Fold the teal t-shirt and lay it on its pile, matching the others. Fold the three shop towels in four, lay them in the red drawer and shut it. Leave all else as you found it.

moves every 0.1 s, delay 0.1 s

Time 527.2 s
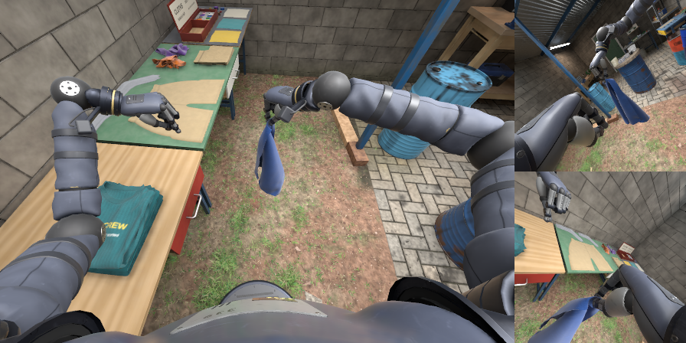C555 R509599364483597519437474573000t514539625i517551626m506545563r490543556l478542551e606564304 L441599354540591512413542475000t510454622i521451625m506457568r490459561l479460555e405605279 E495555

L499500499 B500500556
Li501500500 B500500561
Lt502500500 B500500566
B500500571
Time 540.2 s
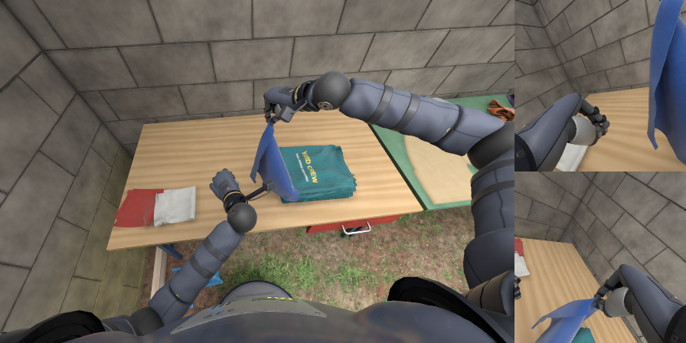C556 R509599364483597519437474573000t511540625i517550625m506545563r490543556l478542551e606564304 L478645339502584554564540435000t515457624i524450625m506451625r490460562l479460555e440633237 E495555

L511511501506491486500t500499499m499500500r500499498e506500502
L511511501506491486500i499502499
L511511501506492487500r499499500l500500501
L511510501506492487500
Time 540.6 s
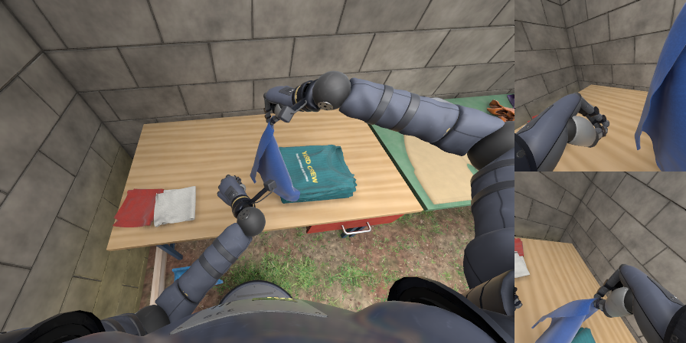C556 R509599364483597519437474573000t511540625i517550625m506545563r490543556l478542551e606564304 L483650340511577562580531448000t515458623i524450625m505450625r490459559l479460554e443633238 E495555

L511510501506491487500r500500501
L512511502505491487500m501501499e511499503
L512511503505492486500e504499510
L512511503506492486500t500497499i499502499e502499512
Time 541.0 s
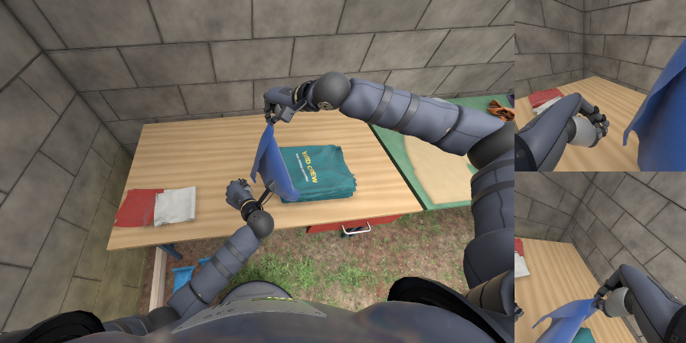C556 R509599364483597519437474573000t511540625i517550625m506545563r490543556l478542551e606564304 L489654341517569571591517461000t515458623i524450625m506450625r490459560l479460555e449633237 E495555

L511510503505492488500t500497500m500501500e503498512
L509508503504493490500e502498512
L507506502504495492500e501498511
L505505501503497494500e500499508
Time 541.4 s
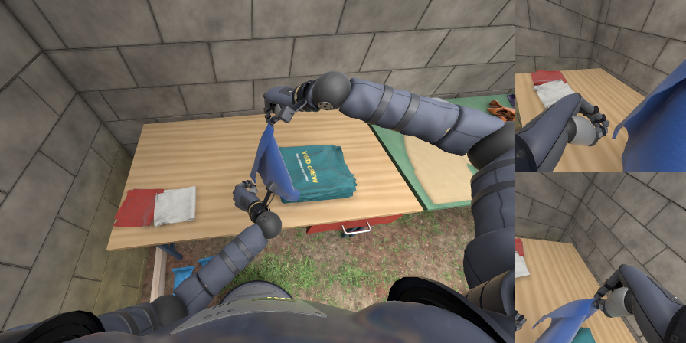C556 R509599364483597519437474573000t511540625i517550625m506545563r490543556l478542551e606564304 L493658343520560578596504473000t515458624i524450625m506450625r490459560l479460555e450632243 E495555

L503502501501498497500m500502499e500499505
hold
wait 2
Lt500498499m500501499
Lt500506500i501495501m500494501r500500502l500500501
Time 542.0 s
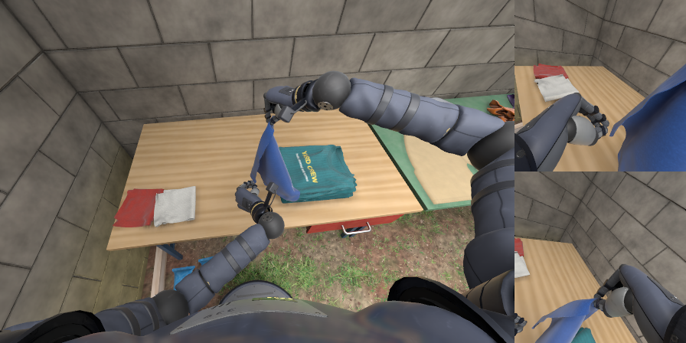C556 R509599364483597519437474573000t511540625i517550625m506545563r490543556l478542551e606564304 L495659343520557579597500475000t515458624i524449625m506450625r490459560l479460555e451632245 E495555

Lt500517500i501486501m501482501l501501503
Lt500522501i500478500m501478500
Lt500519500i500481499m500483499r500500502l500501503
Li499487499m499489499
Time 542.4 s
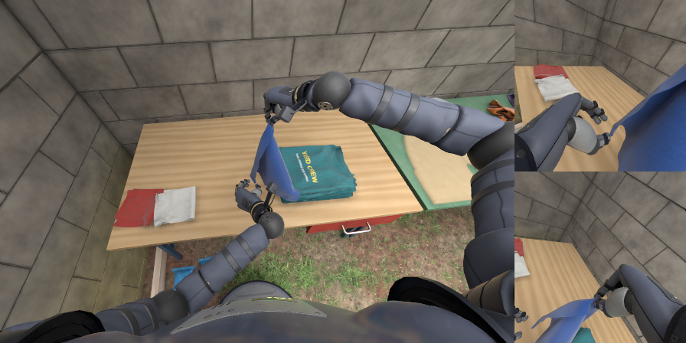C556 R509599364483597519437474573000t511540625i517550625m506545563r490543556l478542551e606564304 L495659343520557579597500475028t515476625i524433626m507431625r490459563l479461557e451632245 E495555

Lm499495500r500500502l500500502
Lr500500502
hold
Lr500501501
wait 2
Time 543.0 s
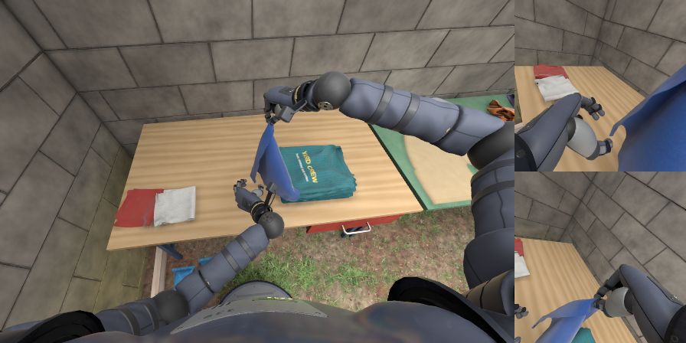C556 R509599364483597519437474573000t511540625i517550625m506545563r490543556l478542551e606564304 L495659343520557579597500475044t515483624i524424625m506424625r490460566l479461560e451632245 E495555

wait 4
L500502503
L500503506e497498510
L501505510e494497517
L500506513e494496521
L500507514e494494521
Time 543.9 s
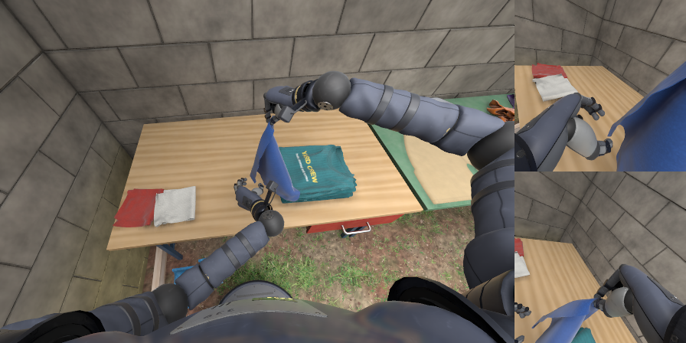C555 R509599364483597519437474573000t511540625i517550625m506545563r490543556l478542551e606564304 L495660346520557579597500475044t515483624i524424625m506424625r490460566l479461560e450631249 E495555

L501507514e495493521
L501507513e497493521
L500507513e497493519
L500506512e499493516
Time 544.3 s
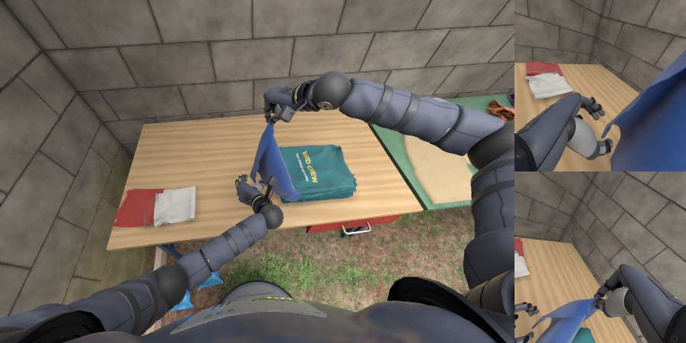C556 R509599364483597519437474573000t511540625i517550625m506545563r490543556l478542551e606564304 L495663352520557580597501475044t515483624i524424625m506424625r490460566l479461560e448628259 E495555

L501505510e500494513
L501503508e500495510
L501503505e499496508
L500501502
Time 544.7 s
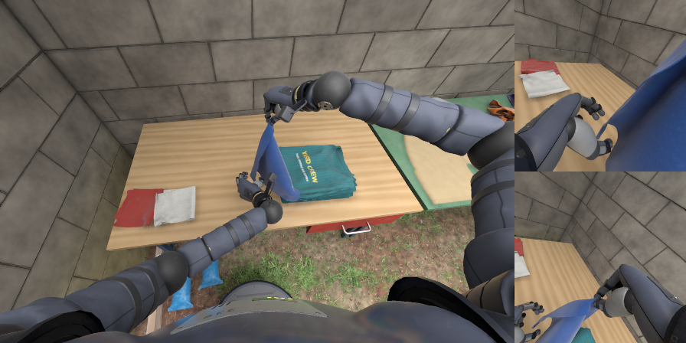C556 R509599364483597519437474573000t511540625i517550625m506545563r490543556l478542551e606564304 L495666356520557579597501475044t515483624i524424625m506424625r490460566l479461560e448625265 E495555

hold
hold
L500500500
Lt500496500i500504500m500504500
Lt500495500
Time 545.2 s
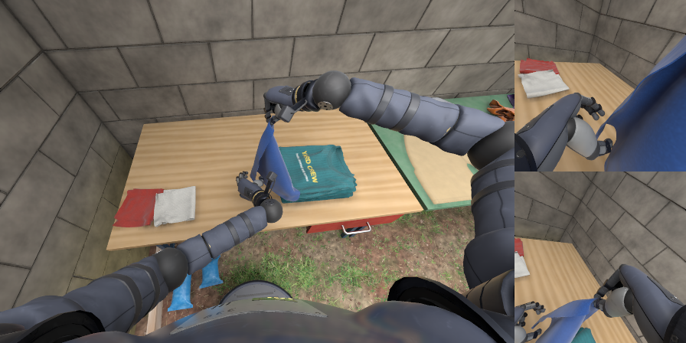C556 R509599364483597519437474573000t511540625i517550625m506545563r490543556l478542551e606564304 L495666357520557579597500475044t515483624i524424625m506424625r490460566l479461560e448625266 E495555

Li500504500m500505500
Lt500496500i500504500m500505500
Lt500497500i500504500m500504500
Lt500497500i500504500m500505500
